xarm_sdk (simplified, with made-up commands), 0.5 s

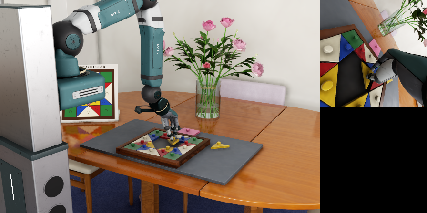R 516 -45 756, 3 -22 -97, 98 19 -1, 3, tips 15 34 125, 16 59 125, 7 44 66. Base. Camera -628 -1034 1338, 70 65 -29, 68 -73 -1
arm.set_servo_cartesian([515.7, -45.3, 756.0, -179.4, 12.9, 100.9])
arm.set_gripper_position(23)
arm.move_thumb(15.4, 33.9, 124.8)
arm.move_index(15.7, 59.1, 125.5)
arm.move_middle(6.7, 44.0, 65.5)
base.move(0.0, 0.0, 0.0)

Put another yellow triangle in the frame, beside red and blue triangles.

arm.set_servo_cartesian([516.7, -49.8, 746.5, -179.2, 13.8, 101.6])
arm.set_gripper_position(0)
arm.move_thumb(16.1, 41.8, 122.7)
arm.move_index(16.7, 52.9, 124.2)
arm.move_middle(6.7, 44.0, 67.5)
base.move(0.3, 0.0, 0.0)
